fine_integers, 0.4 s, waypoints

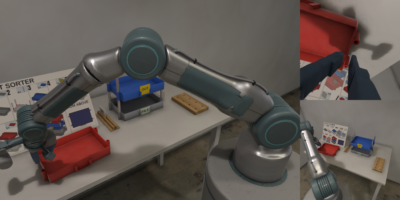R 346 686 860, 42 16 -89, -35 94 0, 17. Camera -382 499 1465, 83 -27 -49, -31 -95 0
34576,68611,86036,-4811,26347,1105,1659

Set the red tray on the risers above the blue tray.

37138,69014,80563,-4823,26348,1141,1660
